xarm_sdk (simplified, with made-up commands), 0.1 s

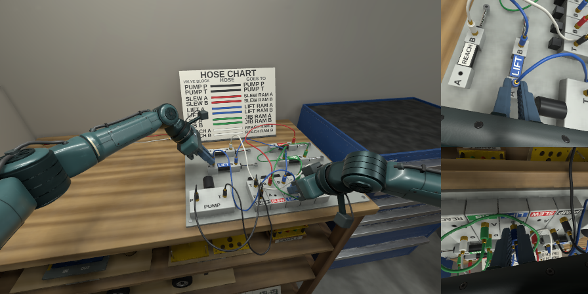R 492 -207 945, 55 25 -80, -42 91 -1, 10. L 625 35 947, 10 -59 -80, -98 -17 0, 11. Base. Head 0 34. Camera 117 0 1343, 83 0 -56, 0 -100 0
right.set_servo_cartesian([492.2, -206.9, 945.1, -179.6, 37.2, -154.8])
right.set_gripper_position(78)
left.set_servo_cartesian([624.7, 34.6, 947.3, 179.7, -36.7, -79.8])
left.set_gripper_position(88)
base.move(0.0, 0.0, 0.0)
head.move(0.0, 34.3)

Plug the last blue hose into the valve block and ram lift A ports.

right.set_servo_cartesian([491.5, -207.6, 942.6, -179.7, 36.7, -154.9])
right.set_gripper_position(3)
left.set_servo_cartesian([625.0, 34.8, 945.4, 179.6, -36.5, -79.7])
left.set_gripper_position(0)
